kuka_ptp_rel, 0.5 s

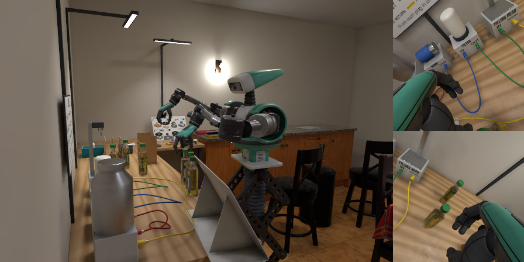R joints 110 89 -83 113 -97 79 -153, 445 -390 351, 0 1 -100, 100 -4 0, 31, tips 15 24 124, 24 70 125, 6 70 125, -10 40 66, -21 39 60. L joints 92 37 -80 126 63 -104 99, 400 57 254, -7 -4 -100, -96 -28 8, 54, tips 15 -12 124, 24 -81 126, 6 -82 126, -10 -40 66, -21 -39 60. Torso joints 333. Base. Camera 649 1326 547, -24 -96 -15, -97 24 1

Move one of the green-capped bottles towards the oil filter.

R: PTP_REL {A1 -0.15, A2 0.04, A3 -0.14, A4 0.07, A5 -0.11, A6 -0.21, A7 0.05}
R: GRIP(31.1)
L: PTP_REL {A1 1.63, A2 -13.79, A3 -0.96, A4 0.54, A5 -2.32, A6 2.51, A7 -4.61}
SET_torso({t1 1.4})
